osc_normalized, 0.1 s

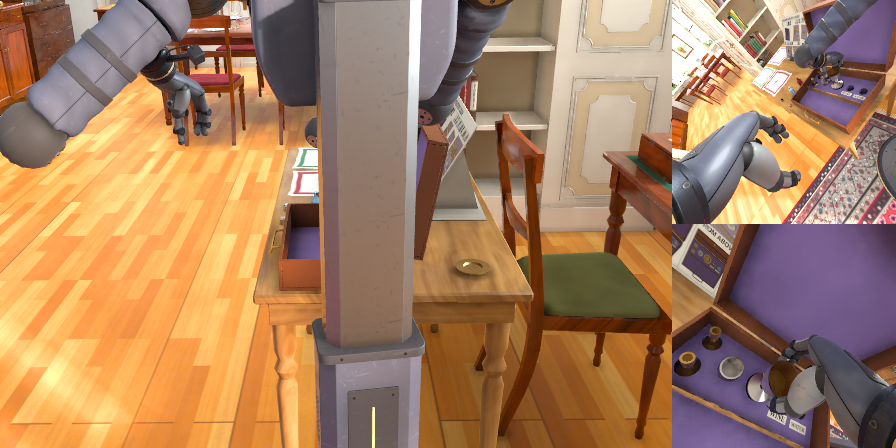R 498 -113 124, 0 0 -100, -13 -99 0, 52, tips 15 10 124, 24 76 125, 6 78 125, -10 43 56, -22 42 51. L 331 269 377, 0 0 -100, -86 51 0, 52, tips 15 -13 125, 23 -81 126, 6 -80 125, -10 -40 66, -22 -39 59. Base. Camera -1038 172 742, 91 -13 -39, -14 -99 -2

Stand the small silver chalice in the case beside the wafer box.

[0.000, -0.004, -0.013, 0.000, 0.000, 0.000, 0.23, 0.000, 0.000, 0.000, 0.000, 0.000, 0.000, 0.000, 0.000, 0.000, 0.000, 0.000, 0.000, 0.000, 0.000, 0.000, 0.000, 0.000, 0.000, 0.000, 0.000, 0.000, -0.09, 0.000, 0.000, 0.000, 0.000, 0.000, 0.000, 0.000, 0.000, 0.000, 0.000, 0.000, 0.000, 0.000, 0.000, 0.000, 0.000, 0.000, 0.000]
